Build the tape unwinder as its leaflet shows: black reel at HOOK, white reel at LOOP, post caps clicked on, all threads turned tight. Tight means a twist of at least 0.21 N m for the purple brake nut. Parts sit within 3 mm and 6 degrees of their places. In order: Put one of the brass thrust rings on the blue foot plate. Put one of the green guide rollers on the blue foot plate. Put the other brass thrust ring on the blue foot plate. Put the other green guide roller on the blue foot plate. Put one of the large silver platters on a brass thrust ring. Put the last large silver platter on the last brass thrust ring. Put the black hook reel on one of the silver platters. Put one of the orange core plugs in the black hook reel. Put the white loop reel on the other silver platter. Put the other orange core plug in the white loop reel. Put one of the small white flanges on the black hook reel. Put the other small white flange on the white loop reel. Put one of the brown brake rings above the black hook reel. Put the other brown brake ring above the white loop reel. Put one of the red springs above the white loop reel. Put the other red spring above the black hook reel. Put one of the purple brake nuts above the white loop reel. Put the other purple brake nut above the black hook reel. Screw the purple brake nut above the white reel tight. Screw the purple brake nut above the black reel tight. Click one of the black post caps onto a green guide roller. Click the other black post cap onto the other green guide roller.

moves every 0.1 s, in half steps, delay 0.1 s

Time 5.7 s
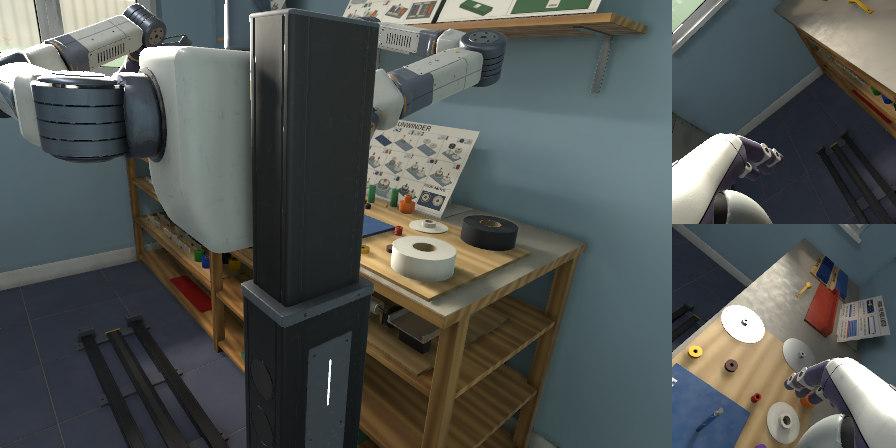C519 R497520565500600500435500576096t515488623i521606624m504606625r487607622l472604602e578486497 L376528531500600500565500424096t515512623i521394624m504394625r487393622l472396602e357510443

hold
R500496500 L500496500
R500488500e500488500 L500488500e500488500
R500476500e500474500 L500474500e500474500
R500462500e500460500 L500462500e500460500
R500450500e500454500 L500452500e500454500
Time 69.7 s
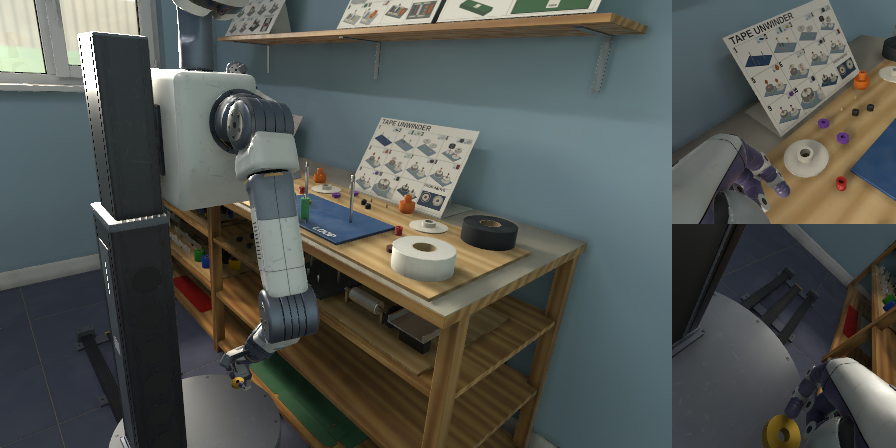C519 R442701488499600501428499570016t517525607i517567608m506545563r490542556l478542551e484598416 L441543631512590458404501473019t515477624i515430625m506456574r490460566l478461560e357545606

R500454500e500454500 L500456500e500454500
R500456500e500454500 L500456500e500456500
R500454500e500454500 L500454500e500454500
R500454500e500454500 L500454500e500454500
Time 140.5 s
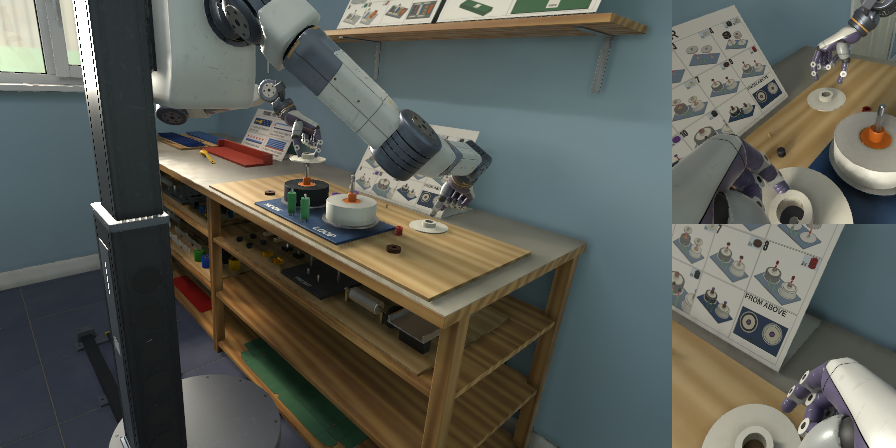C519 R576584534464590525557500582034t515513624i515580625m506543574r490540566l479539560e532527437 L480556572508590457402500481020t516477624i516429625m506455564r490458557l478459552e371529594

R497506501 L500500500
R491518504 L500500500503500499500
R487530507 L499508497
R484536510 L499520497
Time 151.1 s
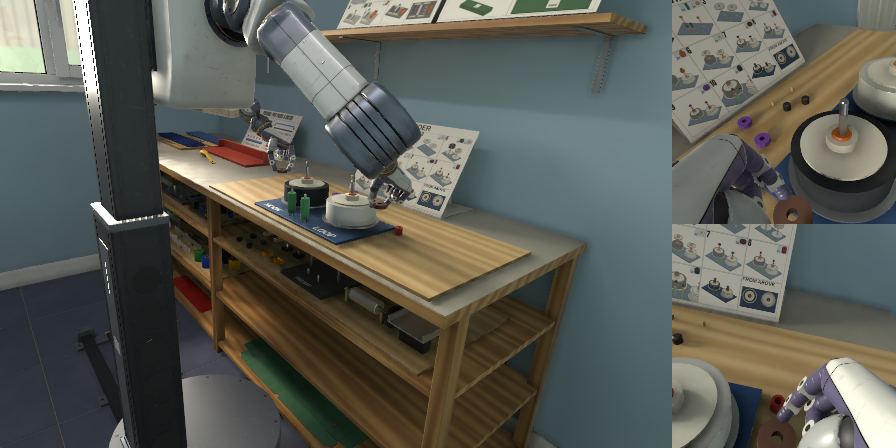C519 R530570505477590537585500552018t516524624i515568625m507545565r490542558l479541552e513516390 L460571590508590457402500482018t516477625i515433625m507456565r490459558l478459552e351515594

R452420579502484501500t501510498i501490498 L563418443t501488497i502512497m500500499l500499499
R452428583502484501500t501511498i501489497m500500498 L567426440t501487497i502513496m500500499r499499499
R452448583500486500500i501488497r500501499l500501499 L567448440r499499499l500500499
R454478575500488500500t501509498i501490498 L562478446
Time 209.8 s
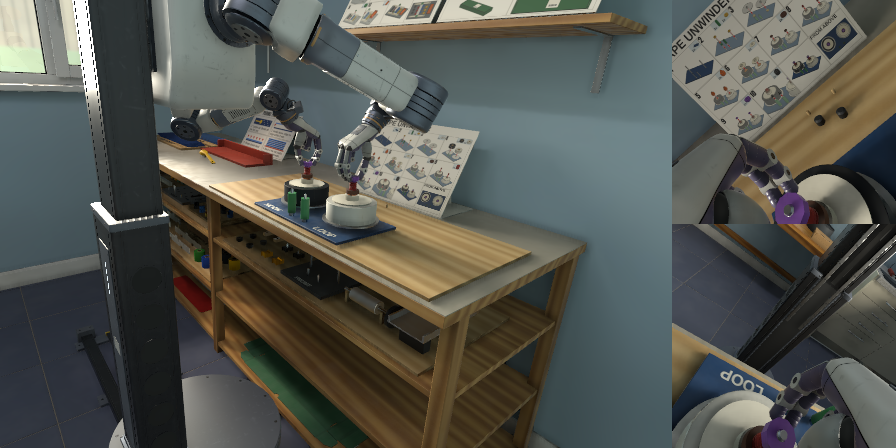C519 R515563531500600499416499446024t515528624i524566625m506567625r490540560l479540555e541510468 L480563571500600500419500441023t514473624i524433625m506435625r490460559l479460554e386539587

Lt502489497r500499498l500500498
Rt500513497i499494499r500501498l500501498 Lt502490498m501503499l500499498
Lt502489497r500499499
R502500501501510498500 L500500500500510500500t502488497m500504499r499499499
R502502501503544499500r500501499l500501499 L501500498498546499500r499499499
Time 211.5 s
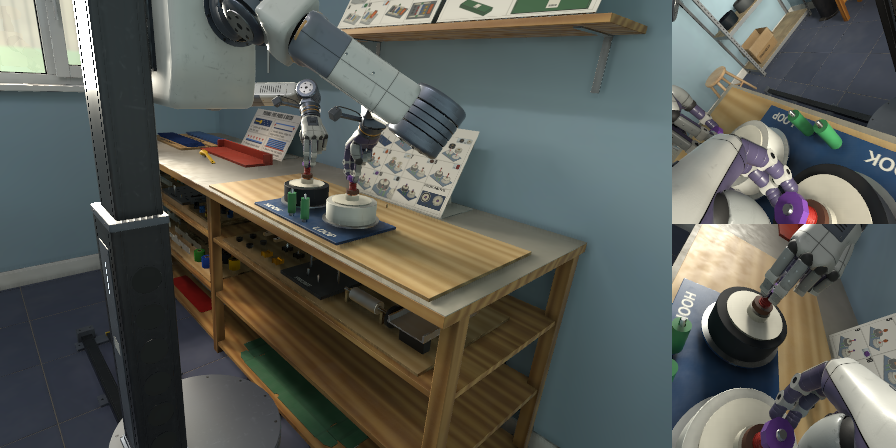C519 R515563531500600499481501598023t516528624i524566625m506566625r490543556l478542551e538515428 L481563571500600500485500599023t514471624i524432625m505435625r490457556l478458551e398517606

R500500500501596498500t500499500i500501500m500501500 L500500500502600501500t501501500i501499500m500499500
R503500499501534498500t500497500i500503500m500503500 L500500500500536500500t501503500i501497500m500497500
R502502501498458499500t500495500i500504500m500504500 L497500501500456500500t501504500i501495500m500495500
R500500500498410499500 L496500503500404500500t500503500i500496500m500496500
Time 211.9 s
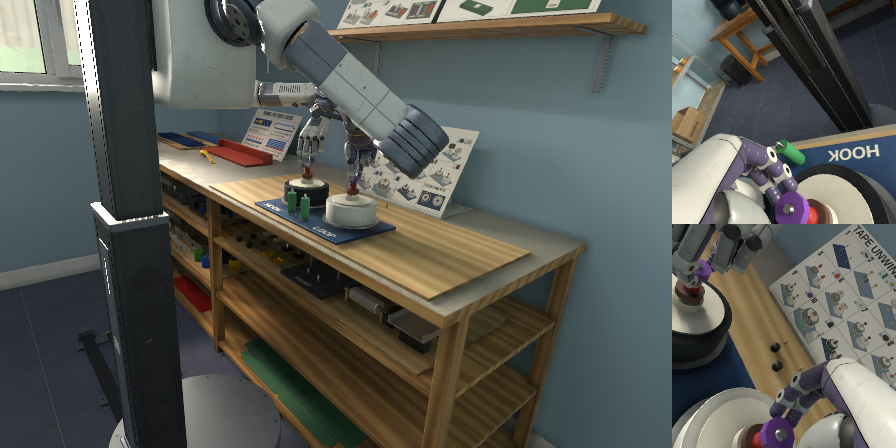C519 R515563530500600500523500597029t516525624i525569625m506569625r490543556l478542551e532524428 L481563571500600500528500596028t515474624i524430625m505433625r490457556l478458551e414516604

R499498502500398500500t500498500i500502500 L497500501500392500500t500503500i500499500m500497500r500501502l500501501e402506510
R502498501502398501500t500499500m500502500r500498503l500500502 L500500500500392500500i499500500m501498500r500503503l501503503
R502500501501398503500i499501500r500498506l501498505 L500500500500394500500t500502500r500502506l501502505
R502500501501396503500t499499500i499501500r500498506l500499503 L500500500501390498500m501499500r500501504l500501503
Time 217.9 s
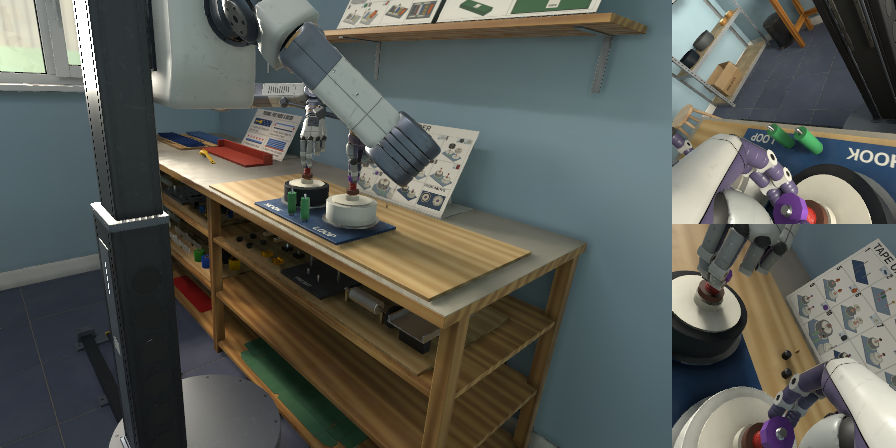C519 R515563530500600500529500596021t509529623i525565625m507566625r490543556l478542551e527530427 L481563571501600500517500599021t522471624i523435625m506436625r490457556l478459551e409517605

R500498500500540500500t514523492 L501498503502538501500t492472489i499516495m500514494
L499498502502512501500t490472489
Rt516523492i496486496 Lt489474490
Lt488475490i498515495m500513494
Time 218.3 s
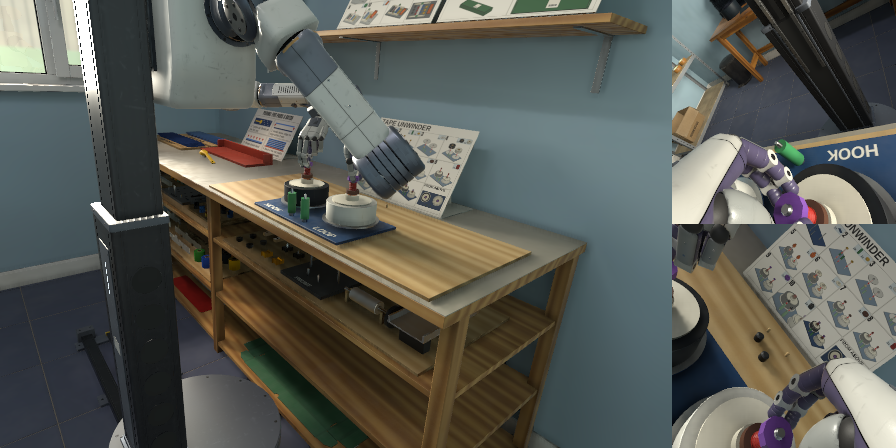C519 R515563530499600500544500590021t510529623i525565626m507566625r490543556l478542551e524533429 L481563571500600500533500594020t523470624i524434625m506436625r490457556l478459551e413517604

Lt487476491m500512495
Rt517523492 Lt486477491i498514496
Lt485478491i498513496
R496500500t516522492 L499500502500502500500t485478491
Rt516522493i496486495m499489496
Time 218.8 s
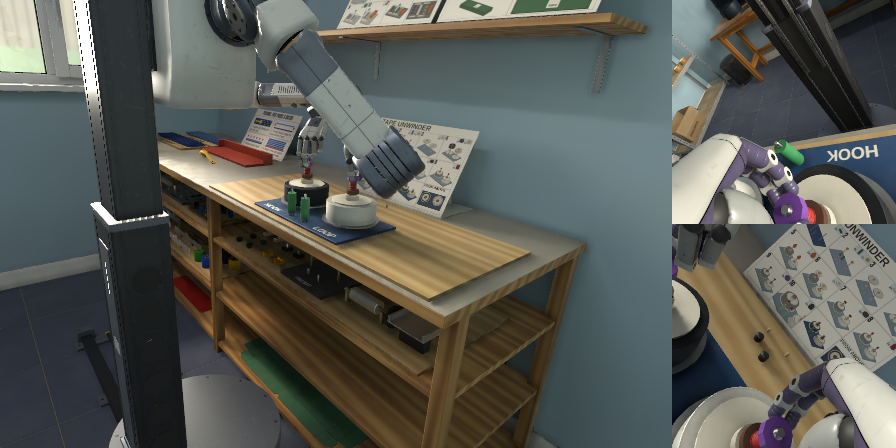C519 R515563530500600500544500590022t510529623i525566626m507566625r490543556l478542551e524533429 L481563571500600500533500594021t522471624i524434625m506436625r490457556l478459551e413517604

Rt516521493
hold
Rt516522492 Lt485476490
Rt513517495i497489497m499491497 L500498500500500500500t494482494i499510497m500510496
R496498500500494500500t505506499i499496499m500497499 L500498500501492498500t496494498i500504499m500503499
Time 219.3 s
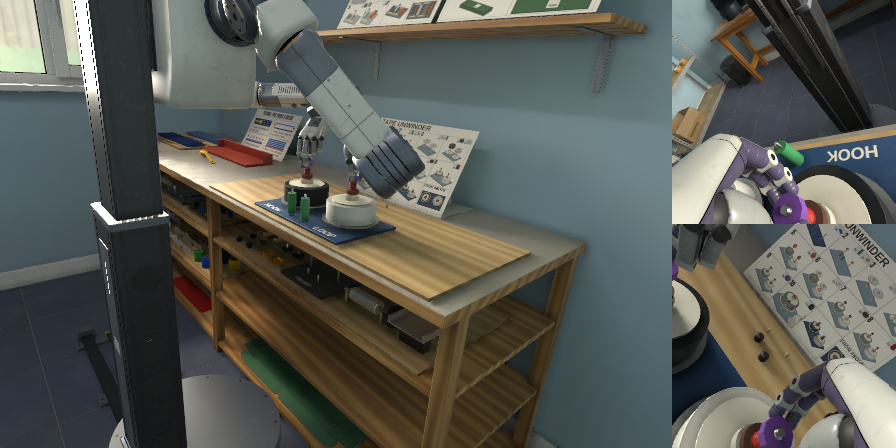C519 R515563530500600500544500590022t510529623i524566626m506566625r490543556l478542551e524533429 L481563571500600500533500595021t522471624i524434625m506435625r490457556l478459551e413517604

R497496501500486500500t500499500i500501500m500501500 L500496500501484498500t500501500i500499500m500499500
R497496501500486500500t500497500i500503500m501503500 L500496500500486500500t499503500i500497500m500497500
Rt501495500i500505500m500505500 Lt499505500i500495500m500495500
Rt504492500i499507499m500508499r500498503l500498504 L500500500500500500500t496508500i499493500m500492499r500502504l500500503
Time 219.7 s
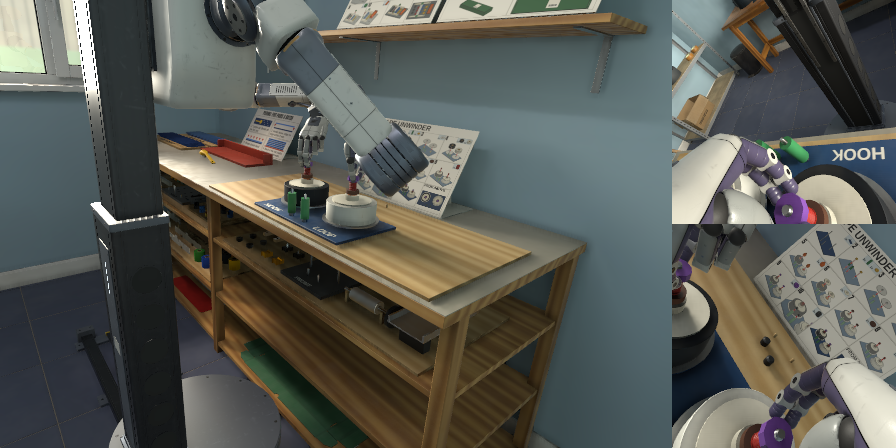C519 R515563531500600500537500593027t509526624i525568626m506568626r490543556l478542551e525532429 L481563571500600500525500597026t522473624i524432625m506433626r490457556l478459551e411517604

R501498498t505494501i499505500m500505500r500497504l500499503 L500498500t495506501i500496500m501494500r500501504l500501503
R501486498t504497501i500502500m500502500r500498506l501498506 L500486500t495503501m501497500r500502507l501502506
R504470502500502500500l501499504 L504470502500498500500r500501505
R519458519500508500500t501501500i500499500l500500503 L517460506500490500500r500500504l500500503
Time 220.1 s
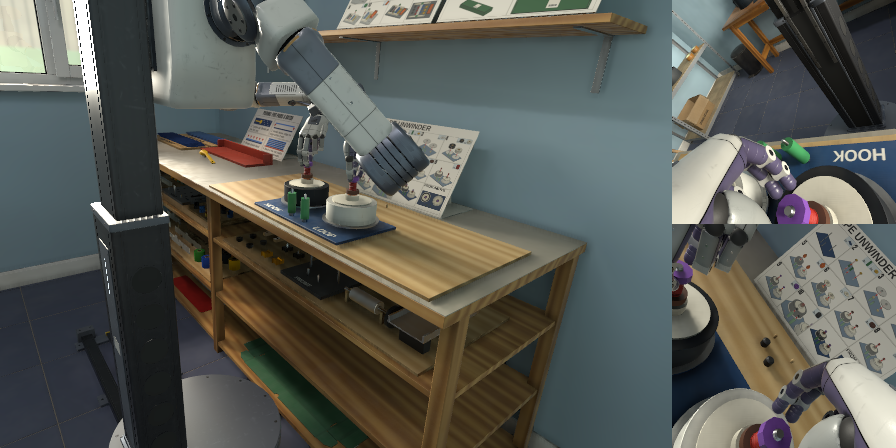C519 R515560530500600500538500593039t514520625i524574626m506574625r490540562l479539557e526531429 L481560571501600500525500597039t516480625i524427625m507426625r490460563l479461557e411516605

R541460539500516500500r500500502l500500502 L531464509500480500500t499500500r500500502l500500502
R565480561498526499500r500500502 L548486516500468500500r500500502
R579502574498530499500t501504500i500496500m500496500r500500503l501500502 L560512520500462500500t499496500i500504500m500505500l501501502
R581516578500532500500t501510498i499495499m500495499r500500501l501500500 L561530521500458500500t500490498i499504499m500504499l501500500
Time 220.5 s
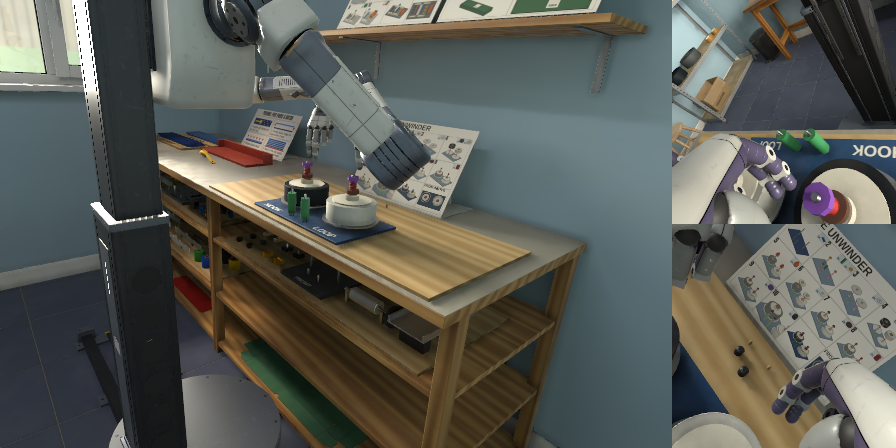C519 R524555539500600500549500587038t514520624i524573626m506574625r490540564l478539559e528531437 L487556573500600500510500600038t515480625i524427625m507426625r490460565l478461559e414515605

R574516570500528500500t500503500i500497500m500496500r500500501l501500501 L558532519500458500500t500497500i500503500m500503500r500500501l500500501
R555512551501520498500t501510498i499494499m500495499r500500499l500500499 L554530517500458500500t501490498i499505499m499504499r500500499l500500499
R535506532501510498500t500497501i500501500m500501500r500500501l500500501 L554530517501458498500t500502500i500499500m500499500r500500501l500500501
R517504515i500501500m500501500 L553530516501460498500i500499500m500500501
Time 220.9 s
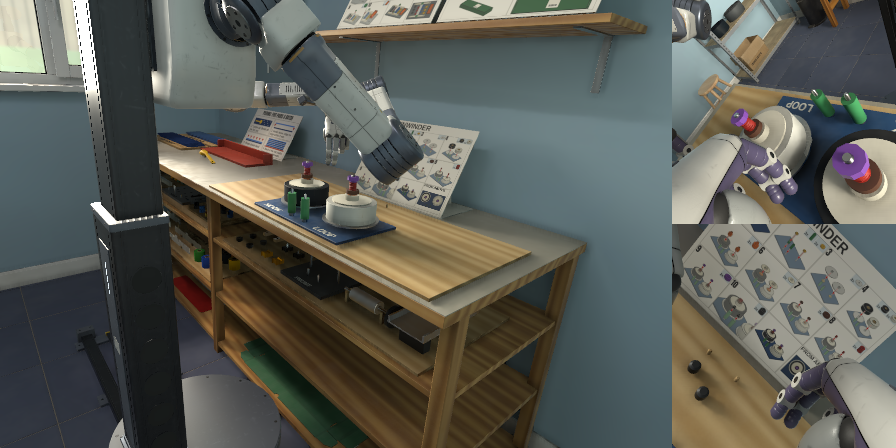C519 R537558552499600499563501578023t515529623i523567625m506568625r490540565l479539559e528532452 L500563577500600500478500598023t516470623i523432625m506432625r490460565l479461559e418518602

Rm500502501 L551528515501460498500t499505501m500499501r500500501
Rt500498500 L553528516501458498500
L553528516501458498500
L552530518501458498500
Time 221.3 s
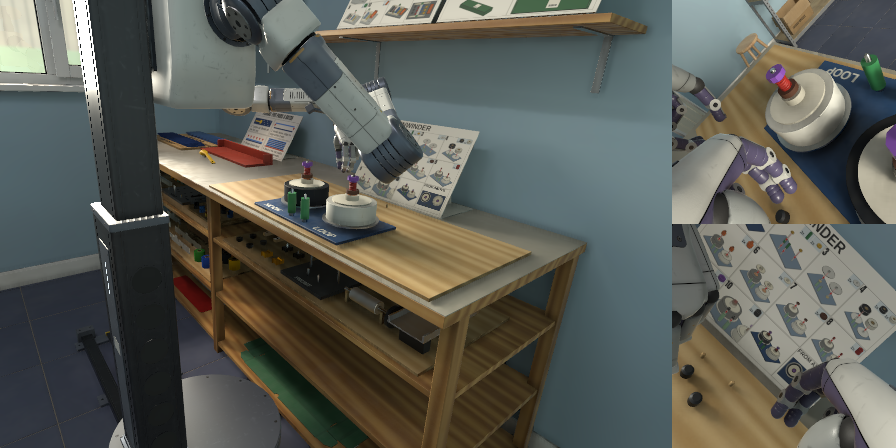C519 R538558552500600500563500578030t515524624i523569625m506570625r490540566l479539560e528532453 L511569581500600500451500587030t515475624i524431625m506431626r490460566l479461560e421520599

L553530519501458498500
L553534519500458500500
L554538517500460500500
L549544514503462499500
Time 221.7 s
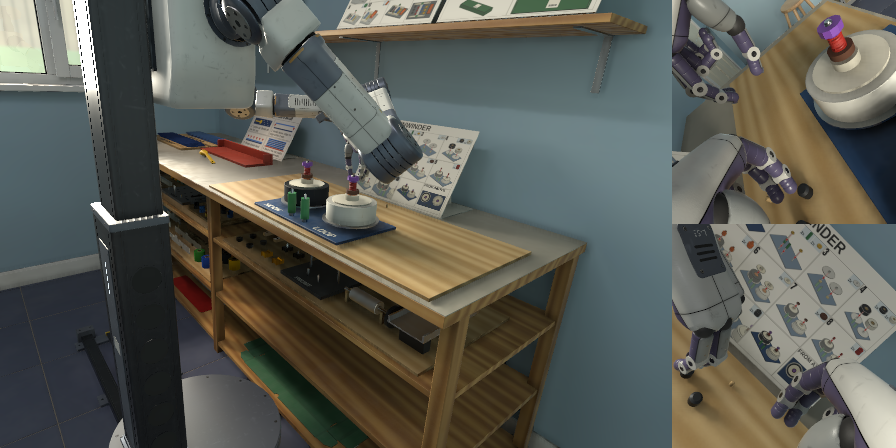C519 R538558552500600500563500578030t515524624i523569625m506570626r490540566l479539560e528532453 L521575584499600499429500570030t515475624i524431625m506431626r490460566l479461560e426522595

L543546513503466499500
L526542507501476498500e514508487
L513534505501486498500
L504520502501494498500
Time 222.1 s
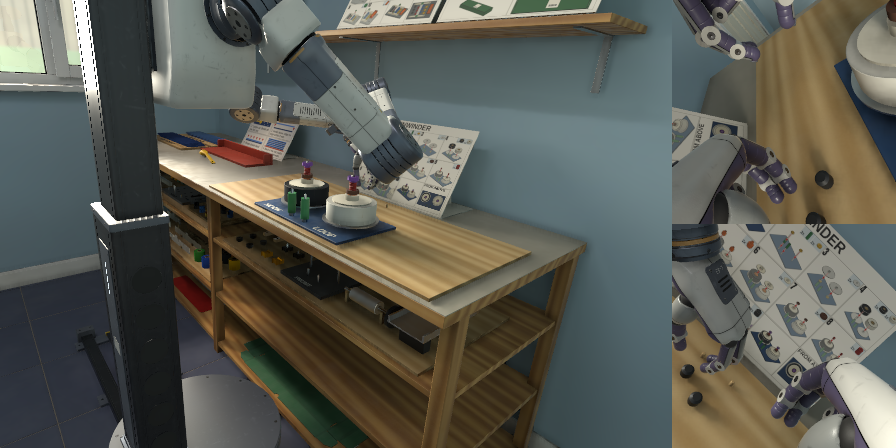C519 R538558552500600500563500578030t515524624i523569625m506570626r490540566l479539560e528532453 L527582586500600500418500558030t515475624i524431625m506431626r490460566l479461560e429524592

hold
hold
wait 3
R503502499
hold
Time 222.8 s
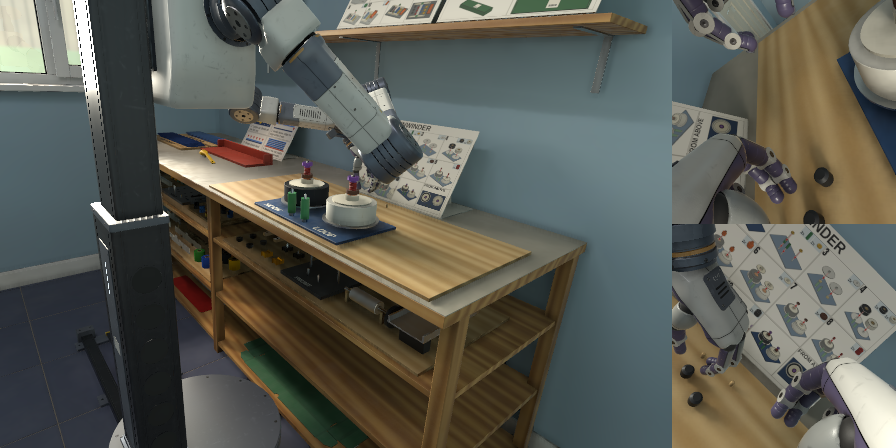C519 R538558552500600500563500578030t515524624i523569625m506570626r490540566l479539560e528532453 L527584586500600500417500556030t515475624i524431625m506431626r490460566l479461560e429524592

hold
hold
L499514502
L499528502
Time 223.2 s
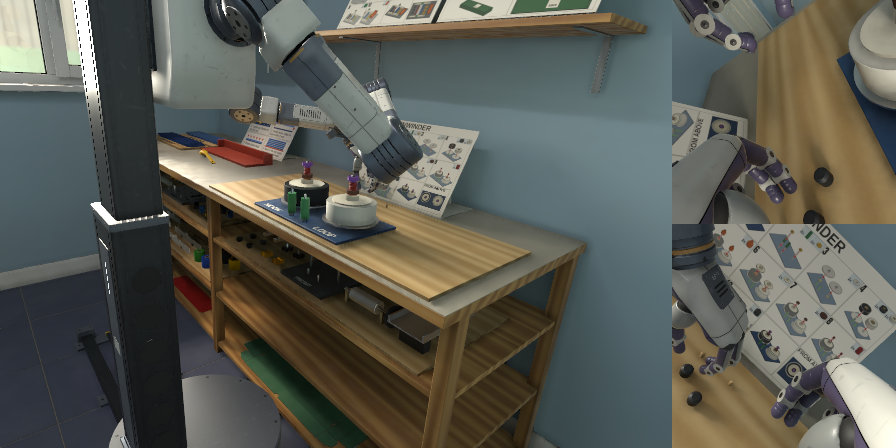C519 R538558552500600500563500578030t515524624i523569625m506570626r490540566l479539560e528532453 L527585586500600500417500556030t515475624i524431625m506431626r490460566l479461560e429524591

L500540500499500502500
L501540498
L501536498
L500528500
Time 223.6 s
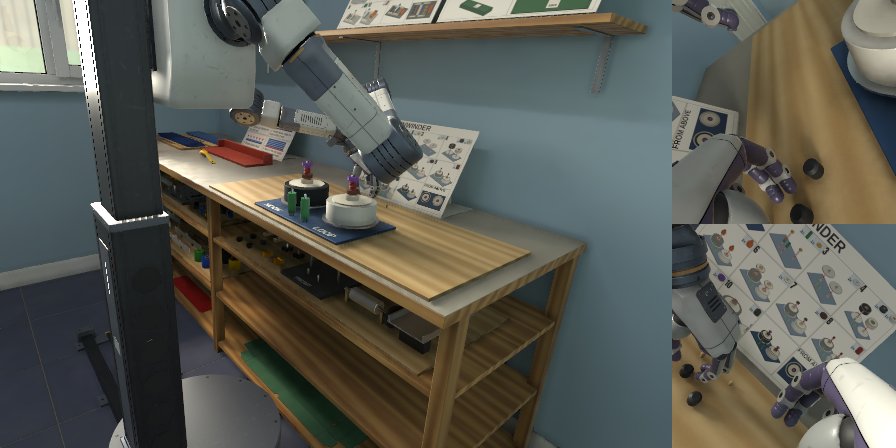C519 R538558552500600500563500578030t515524624i523569625m506570626r490540566l479539560e528532453 L527592586499600500417500556030t515475624i524431625m506431626r490460566l479461560e431526588

L500518500
L500512500t500493500i500505501m500507500
Lt500488500i500511501m500512500
L500504500t500492500i500511500m500506500
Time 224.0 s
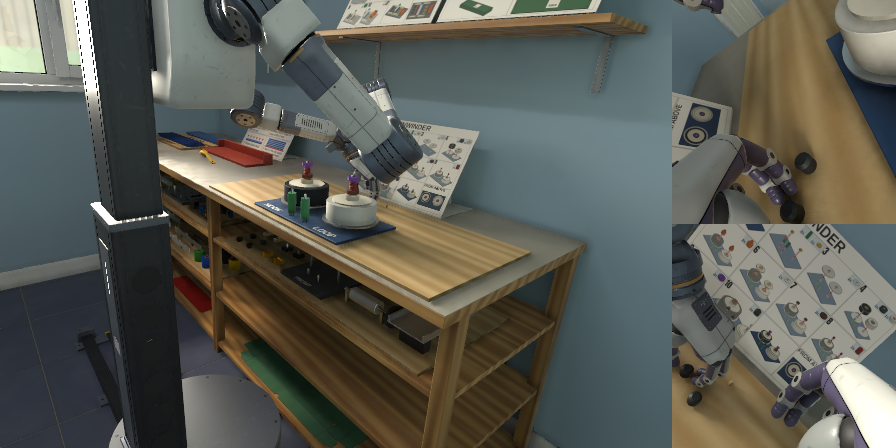C519 R538558552500600500563500578030t515524624i523569625m506570626r490540566l479539560e528532453 L527595586500600500417500556023t515472625i524433626m506435626r490460566l479461560e432527587

Lt500495500m500506500
Lt501497499i499503499m500502499l500500499
Lt501491497i499505498m500505498r500500498l500500498
L499500502t502486495i499507497m500506497r500500497l501500497
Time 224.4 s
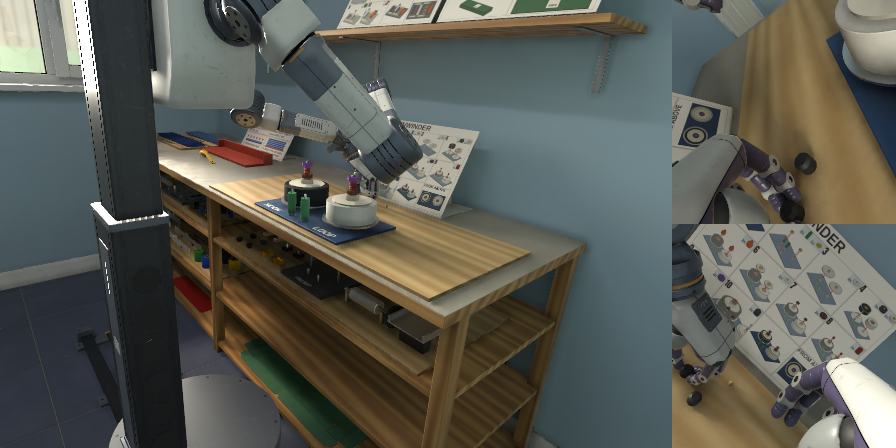C519 R538558552500600500563500578030t515524624i523569625m506570626r490540566l479539560e528532453 L527595586500600500417500556013t515468625i524439626m506440626r490460566l479461560e432527587

L499488502t502485495i499508497r500500497
L496472498i498509497m500507497r500500497l501499497
L485446485500496500500r500500497
L466430469500494500500r500500497l500500498
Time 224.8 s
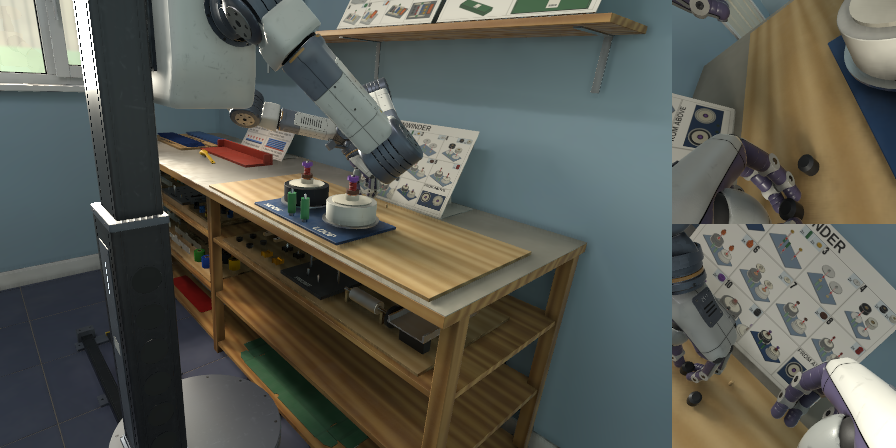C519 R538559552500600500563500578030t515524624i523569625m506570626r490540566l479539560e528532453 L526590585500600500417500556010t515466624i524440626m507441625r490460562l479460556e429526590

L442426452500492500500r500500497l500500498
L426430439500490500500
L415440429499488502500r500499497l500499498
L414446426497488501500e417498525
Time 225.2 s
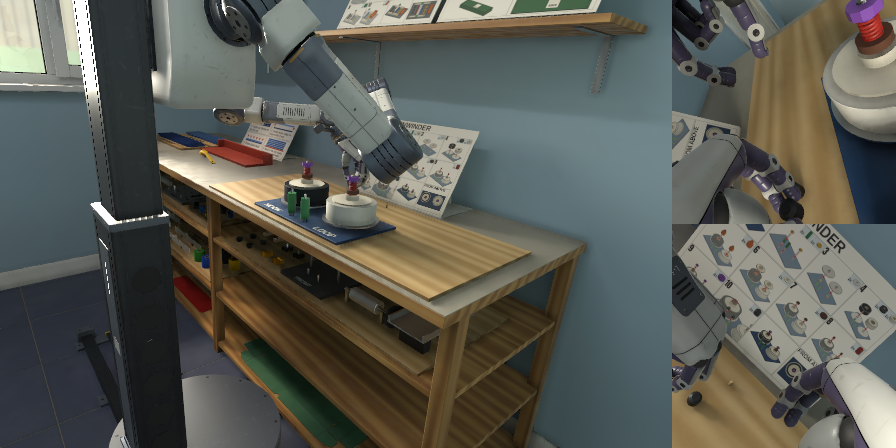C519 R538558552500600500563500578030t515524624i523569625m506570626r490540566l479539560e528532453 L515578576500600501414500551010t515466624i524440626m507441625r490460559l479460554e417527595

L412454423497488501500
L409458424499488502500r500499498l500499498
L408464421499488502500
L408470421500488500500
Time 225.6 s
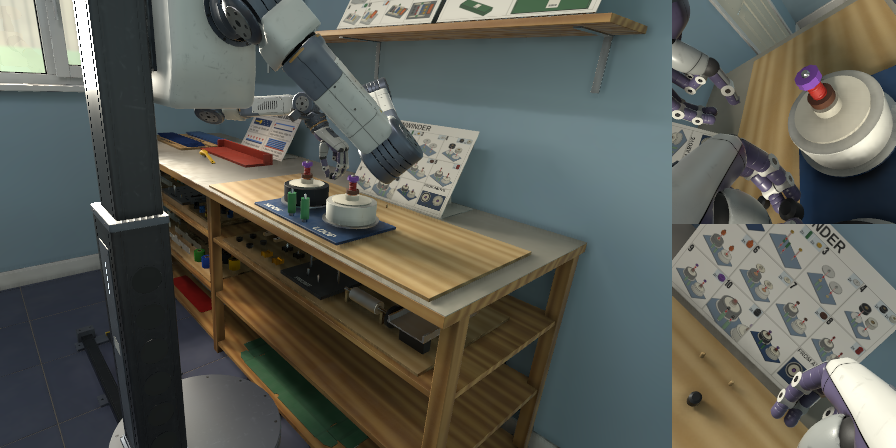C519 R538558552500600500563500578030t515524624i523569625m506570626r490540566l479539560e528532453 L498569561500600500410500543010t515466624i524440626m507441625r490458557l478459551e401527599

L406480420500488500500r499498499
L408490421499488502500
L417508430499490502500
L433526443499492502500
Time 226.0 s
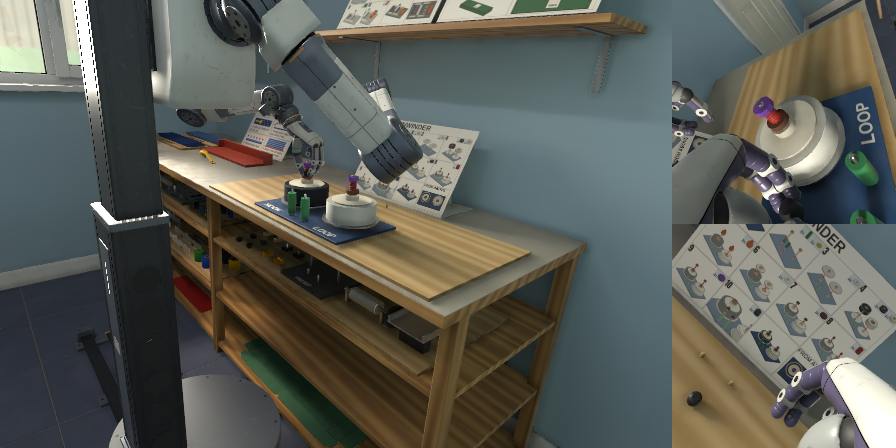C519 R538558552500600500563500578030t515524624i523569625m506570626r490540566l479539560e528532453 L479565546500600500406500535010t515466624i524440626m507441625r490457555l478458551e388530597

L458534465
L481532481
L496520495
L500510500
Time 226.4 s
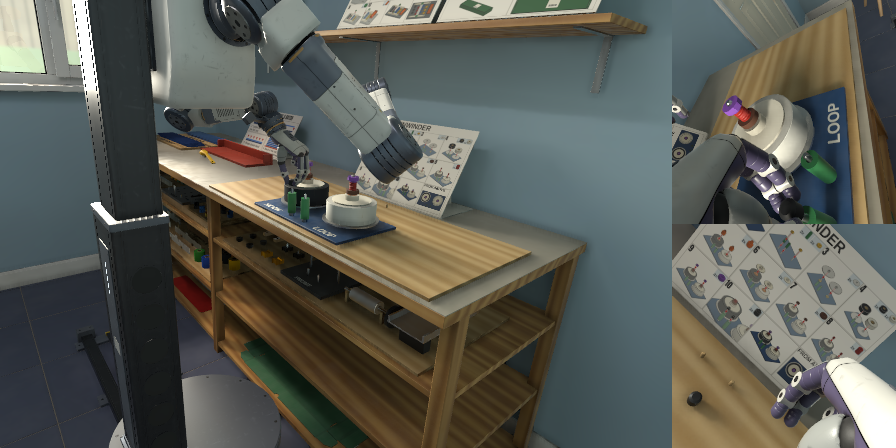C519 R538558552500600500563500578030t515524624i523569625m506570626r490540566l479539560e528532453 L472571540499600500405499533010t515466624i524440626m507441625r490457555l478458551e381533592

hold
L500500500
hold
R497504505 L500500500499500497500
R494512515500496500500 L501500503496500495500
